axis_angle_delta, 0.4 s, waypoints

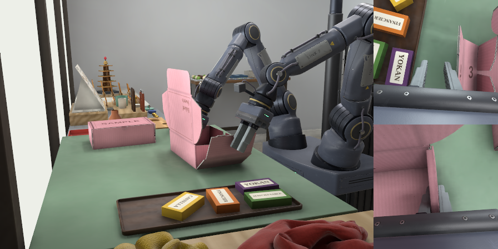R 542 -117 28, 49 1 -87, 1 -100 0, 9. L 513 253 101, 50 0 -87, 1 -100 0, 30. Base. Camera 985 1124 377, -33 -92 -21, -94 35 -2

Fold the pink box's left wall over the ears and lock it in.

right position: 0.0 0.0 -0.1; rotation: -0.02 -1.00 -0.08 0.6; gripper: 0.9
left position: 0.0 -6.6 2.4; rotation: 0.93 0.33 0.14 0.1; gripper: 6.0
base: 0.0 0.0 0.0
